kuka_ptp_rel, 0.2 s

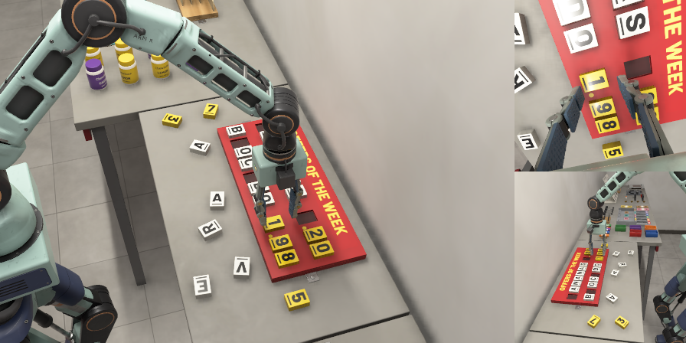R joints -4 41 -20 94 18 47 73, 556 -101 69, 1 -1 -100, 99 -13 1, 56. Torso joints 394. Base. Camera 208 -770 1007, 28 62 -73, 91 -41 0

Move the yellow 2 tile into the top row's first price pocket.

PTP_REL {A1 2.79, A2 3.44, A3 0.11, A4 -7.23, A5 0.12, A6 3.79, A7 -1.08}
